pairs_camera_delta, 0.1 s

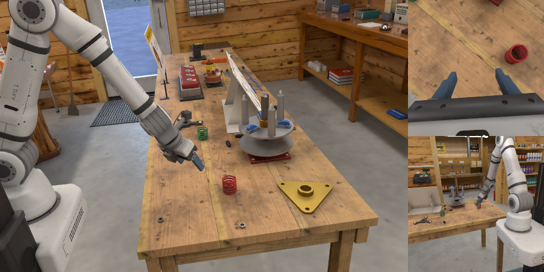R -43 86 1037, 40 57 72, 77 21 -60, 74. Base. Camera 638, -9 -89 -45

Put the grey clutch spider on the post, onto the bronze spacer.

position x=+0 y=+0 z=+1 rotation rx=-0.1 ry=+0.0 rz=+0.0 | base forward=+44 left=+1 turn_left=+0.3
